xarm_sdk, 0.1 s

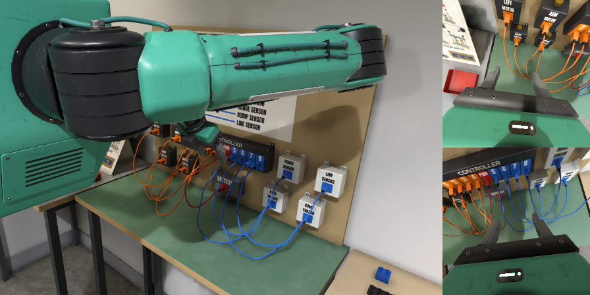R 496 -74 1061, 59 -1 -81, -3 -100 -1, 70. L 493 303 1043, 58 3 -81, 3 -100 -1, 70. Base. Camera -146 -589 1385, 75 57 -35, 62 -79 5
right.set_servo_cartesian([495.6, -73.7, 1060.8, -179.3, -36.1, -2.4])
right.set_gripper_position(542)
left.set_servo_cartesian([492.9, 302.7, 1042.5, -179.1, -35.7, 1.4])
left.set_gripper_position(543)
base.move(0.0, 0.0, 0.0)

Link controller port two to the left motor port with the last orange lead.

right.set_servo_cartesian([474.0, -119.1, 1053.2, -179.6, -35.9, -3.2])
right.set_gripper_position(790)
left.set_servo_cartesian([472.6, 283.1, 1042.5, -179.1, -35.7, 2.0])
left.set_gripper_position(790)
base.move(0.1, 0.0, 0.0)
